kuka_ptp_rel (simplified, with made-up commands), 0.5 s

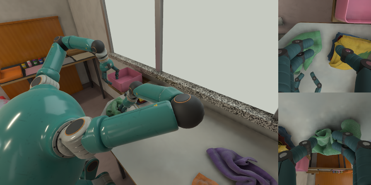R joints 135 78 -97 134 -79 41 81, 406 -39 60, 4 55 -84, -100 0 -4, 27, tips 0 -23 146, 12 22 147, -12 21 147. L joints 152 77 -93 122 -73 83 72, 464 149 164, 21 -1 -98, 98 -6 21, 40, tips 0 29 146, 12 -28 146, -12 -28 147. Torso joints 275. Base. Camera 56 -584 598, 54 63 -56, 72 -68 -8

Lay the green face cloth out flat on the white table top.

R: PTP_REL {A1 -1.47, A2 -3.25, A3 -1.22, A4 -0.42, A5 -5.05, A6 -1.64, A7 6.25}
R: GRIP(26.7)
L: GRIP(40.3)
